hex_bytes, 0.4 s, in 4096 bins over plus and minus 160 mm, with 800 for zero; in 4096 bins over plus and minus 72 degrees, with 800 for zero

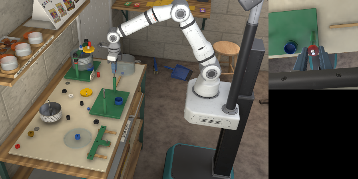R -104 974 1494, -1 100 1, 22 0 98, 23. Base. Camera 1166, 1 60 80, 100 -1 0

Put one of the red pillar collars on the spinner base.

7FB7FF8C4800800800D88800800800
